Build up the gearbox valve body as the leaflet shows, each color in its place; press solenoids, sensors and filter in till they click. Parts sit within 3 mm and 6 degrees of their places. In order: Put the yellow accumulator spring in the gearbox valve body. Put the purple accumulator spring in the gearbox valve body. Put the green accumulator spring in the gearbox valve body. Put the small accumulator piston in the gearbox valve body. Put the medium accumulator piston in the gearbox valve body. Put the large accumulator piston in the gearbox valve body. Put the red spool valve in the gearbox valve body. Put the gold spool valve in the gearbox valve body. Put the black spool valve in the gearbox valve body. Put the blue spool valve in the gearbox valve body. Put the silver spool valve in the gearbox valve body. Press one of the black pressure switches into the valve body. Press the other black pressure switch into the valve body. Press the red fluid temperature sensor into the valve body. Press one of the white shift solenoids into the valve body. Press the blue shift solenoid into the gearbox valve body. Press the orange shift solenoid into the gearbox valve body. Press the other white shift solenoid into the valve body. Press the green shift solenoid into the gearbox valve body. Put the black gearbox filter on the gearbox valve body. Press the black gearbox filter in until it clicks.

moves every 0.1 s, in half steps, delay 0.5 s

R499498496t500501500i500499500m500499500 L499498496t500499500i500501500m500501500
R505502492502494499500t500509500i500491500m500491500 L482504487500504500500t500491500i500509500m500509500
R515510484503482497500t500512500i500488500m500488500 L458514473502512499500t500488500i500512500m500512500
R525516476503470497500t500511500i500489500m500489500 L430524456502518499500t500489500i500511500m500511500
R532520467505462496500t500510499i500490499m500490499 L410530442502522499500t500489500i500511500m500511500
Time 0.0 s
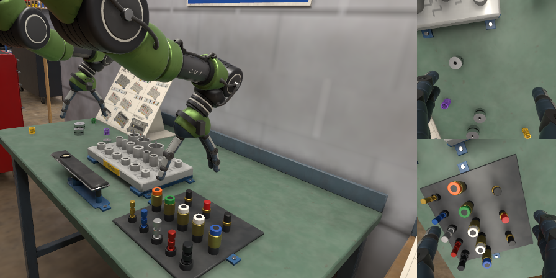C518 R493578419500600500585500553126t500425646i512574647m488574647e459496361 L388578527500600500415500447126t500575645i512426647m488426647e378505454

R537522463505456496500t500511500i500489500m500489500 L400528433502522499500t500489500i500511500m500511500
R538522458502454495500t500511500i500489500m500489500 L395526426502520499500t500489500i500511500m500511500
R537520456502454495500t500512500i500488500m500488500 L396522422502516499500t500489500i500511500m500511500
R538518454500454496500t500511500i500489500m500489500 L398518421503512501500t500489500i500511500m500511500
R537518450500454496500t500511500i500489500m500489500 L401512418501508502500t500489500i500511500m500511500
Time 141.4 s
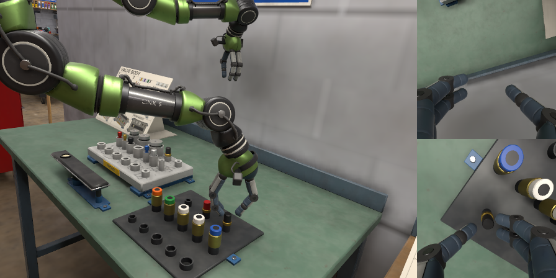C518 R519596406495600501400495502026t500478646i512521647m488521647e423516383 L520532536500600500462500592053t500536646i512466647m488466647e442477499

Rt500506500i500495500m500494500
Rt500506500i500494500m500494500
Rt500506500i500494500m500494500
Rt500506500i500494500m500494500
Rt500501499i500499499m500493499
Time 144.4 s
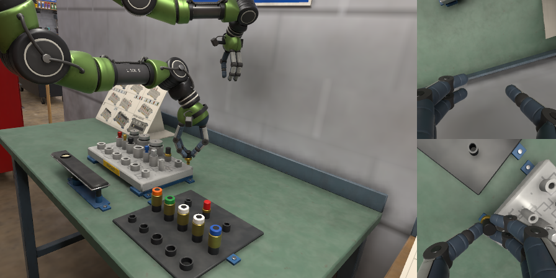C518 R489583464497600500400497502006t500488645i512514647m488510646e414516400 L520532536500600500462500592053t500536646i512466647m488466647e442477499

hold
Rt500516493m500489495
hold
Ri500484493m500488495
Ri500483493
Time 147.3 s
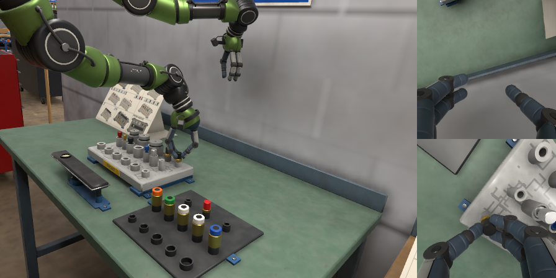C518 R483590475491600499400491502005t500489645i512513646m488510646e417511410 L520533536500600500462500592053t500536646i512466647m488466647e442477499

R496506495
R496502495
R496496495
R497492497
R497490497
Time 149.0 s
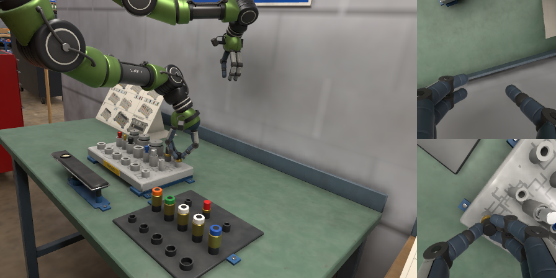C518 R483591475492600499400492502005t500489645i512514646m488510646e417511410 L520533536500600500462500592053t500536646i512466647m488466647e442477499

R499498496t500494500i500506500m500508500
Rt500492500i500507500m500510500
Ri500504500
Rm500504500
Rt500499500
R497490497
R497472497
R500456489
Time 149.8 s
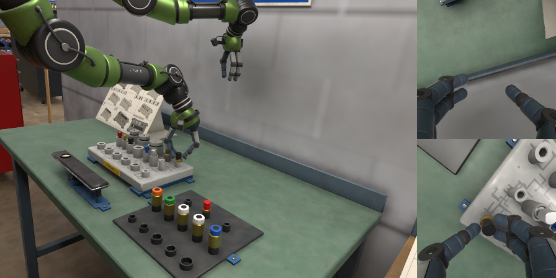C518 R483590474491600499400491502020t500481645i512520647m488517646e417511410 L520532536500600500462500592053t500536646i512466647m488466647e442477499

R508454471501500497500
R518464446500500496500
R529480419502500493500
R537492399502498493500
R543504388502498493500
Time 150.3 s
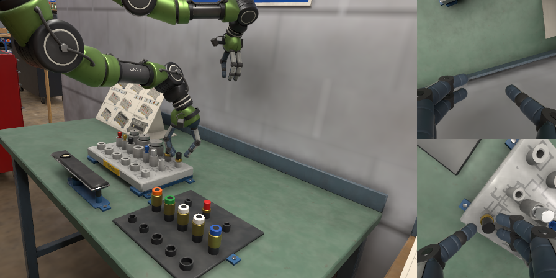C518 R483588474492600499400492502026t500478645i512521647m488521646e417511410 L520533536500600500462500592053t500536646i512466647m488466647e442477499

R545514385
R543520388500500496500
R543524388
R543526388500500500500
R544526390
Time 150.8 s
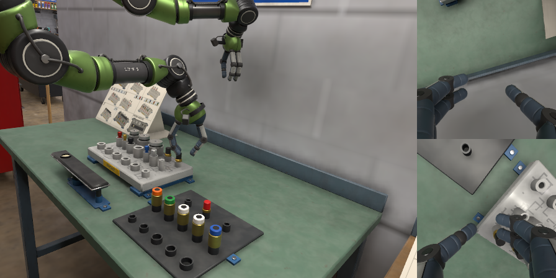C518 R489582460495600500400495502026t500478645i512521647m488521646e414516400 L520533536500600500462500592053t500536646i512466647m488466647e442477499

R541526393499500503500
R537526405501500502500
R529524423501500502500
R520520445
hold
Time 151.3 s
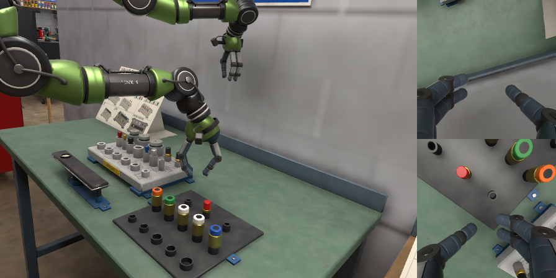C518 R499587436497600501400497501026t500478645i512521647m488521646e411520389 L520532536500600500462500592053t500536646i512466647m488466647e442477499

hold
hold
R497498499
hold
R499500498
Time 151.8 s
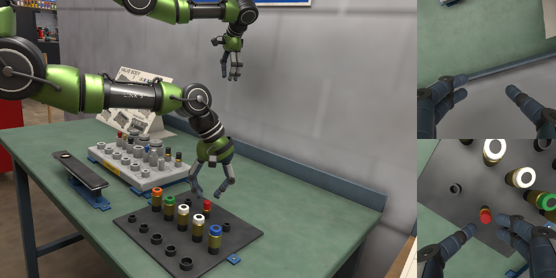C518 R506593419495600501400495501026t500478645i512521647m488521646e413520384 L520532536500600500462500592053t500536646i512466647m488466647e442477499

R499510498498500501500
R500524500
R498532501
R498532501
R497522499
hold
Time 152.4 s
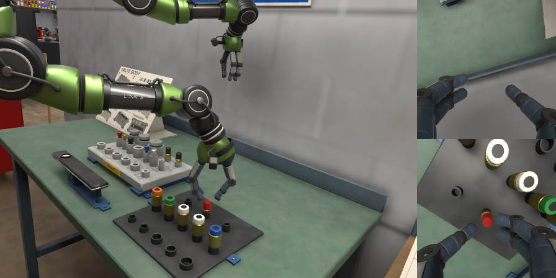C518 R506593418495600501400495501026t500478645i512521647m488521646e413520384 L520532536500600500462500592053t500536646i512466647m488466647e442477499

hold
Rt500502500i500497500m500498500
Rt500504500i500495500m500496500
Rt500504500i500495500m500496500
Rt500504500i500495500m500496500
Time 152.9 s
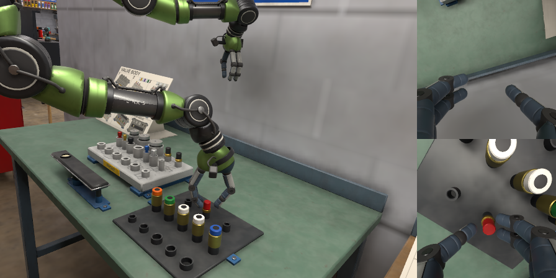C518 R507599418494600500400495501026t500478645i512521647m488521646e415519385 L520532536500600500462500592053t500536646i512466647m488466647e442477499

Rt500504500i500495500m500496500
Rt500504500i500495500m500496500
Rt500504500i500495500m500496500
Rt500504500i500494499m500496500
Rt500499500i500499499m500498500
Rt500506497i500495497m500495498
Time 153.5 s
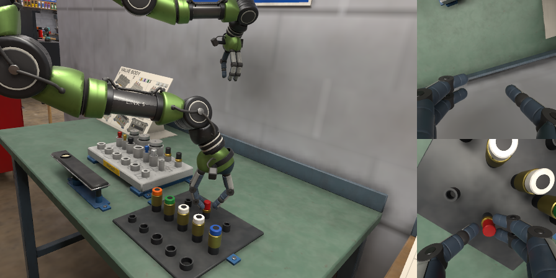C518 R507599418495600500400495501018t500482645i512517647m488518646e415519384 L520532536500600500462500592053t500536646i512466647m488466647e442477499

Rt500514493i500490495m500490495
Rt500521489i500485493m500485493
Rt500519491
R497482499m500485494
R496462501t500517492
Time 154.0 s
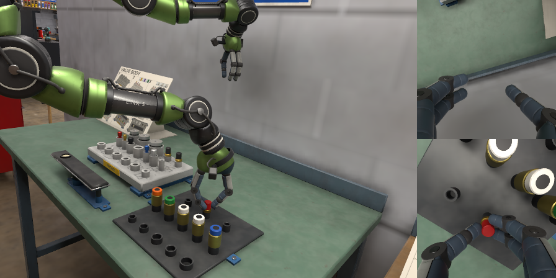C518 R507599418495600500400495501010t500486646i512512647m488514647e415519384 L520532536500600500462500592053t500536646i512466647m488466647e442477499

R483452511
R464454524499500498500
R437462543
R414466562500500496500
R397472573500500496500
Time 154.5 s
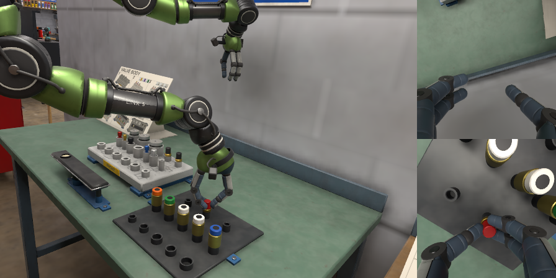C518 R507599418495600500400495501006t500488643i512510645m488513646e415519384 L520532536500600500462500592053t500536646i512466647m488466647e442477499

R390474577
R391474579
R391476579
R395478578500500504500t500516493i500486495m500484493
R398484575500500506500
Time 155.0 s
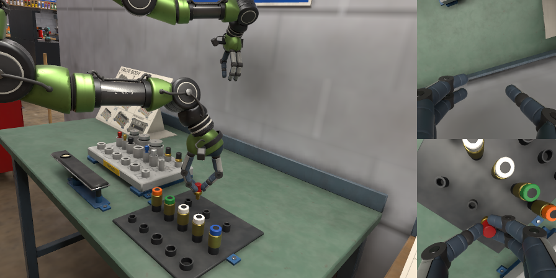C518 R498590425496600500400496501006t500488643i512510645m488513646e407522383 L520532536500600500462500592053t500536646i512466647m488466647e442477499

R414492562
R434502546500500506500
R459504528
R479502512
hold
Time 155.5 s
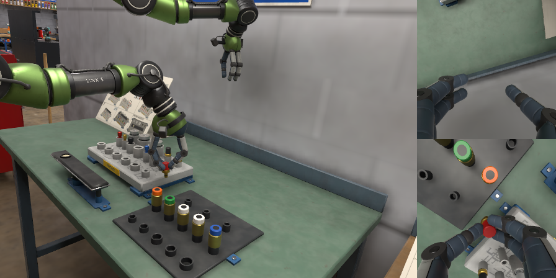C518 R477585440498600500400498501006t500488643i512510645m488513646e396523381 L520532536500600500462500592053t500536646i512466647m488466647e442477499

hold
hold
R499500498
R499506498503500501500
R499510498504500505500
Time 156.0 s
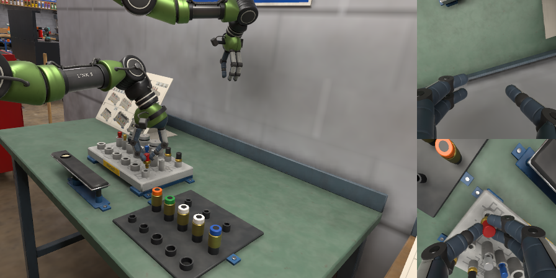C518 R461584452495600499400495502006t500488644i512510646m488513646e395523383 L520532536500600500462500592053t500536646i512466647m488466647e442477499

R499512496
R499512498
R499512498
R497512499
R497512499
R497514499
